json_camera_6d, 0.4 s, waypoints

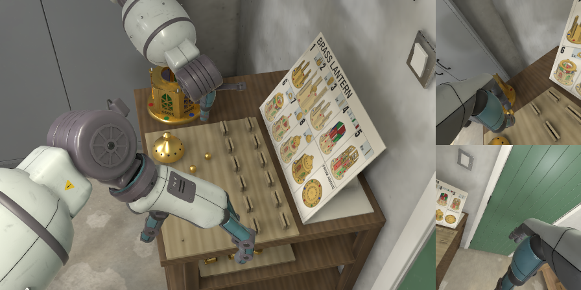R -35 142 779, -2 66 75, 99 11 -7, 119, tips 21 -14 152, 30 130 154, 6 130 155. L -40 -93 1400, -1 65 76, 14 75 -65, 3, tips 22 -42 153, 24 -76 155, 9 -55 81. Base. Camera 1109, 2 -66 -75
{"right": {"position": [-0.035, 0.142, 0.779], "rotation": [0.131, -0.741, 0.659, 0.991, 0.112, -0.071], "gripper": 0.119, "thumb": [0.021, -0.014, 0.152], "index": [0.030, 0.130, 0.154], "middle": [0.006, 0.130, 0.155]}, "left": {"position": [-0.040, -0.093, 1.400], "rotation": [0.989, -0.103, 0.102, 0.144, 0.750, -0.645], "gripper": 0.003, "thumb": [0.022, -0.042, 0.153], "index": [0.024, -0.076, 0.155], "middle": [0.009, -0.055, 0.081]}, "base": [0.000, 0.000, 0.000]}

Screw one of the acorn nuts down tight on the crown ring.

{"right": {"position": [-0.035, 0.142, 0.779], "rotation": [0.131, -0.740, 0.660, 0.991, 0.111, -0.072], "gripper": 0.119, "thumb": [0.021, -0.014, 0.152], "index": [0.030, 0.130, 0.154], "middle": [0.006, 0.130, 0.155]}, "left": {"position": [-0.085, -0.159, 1.395], "rotation": [0.998, -0.023, 0.051, 0.051, 0.757, -0.651], "gripper": 0.000, "thumb": [0.022, -0.047, 0.152], "index": [0.025, -0.071, 0.153], "middle": [0.009, -0.055, 0.081]}, "base": [0.000, 0.000, 0.000]}
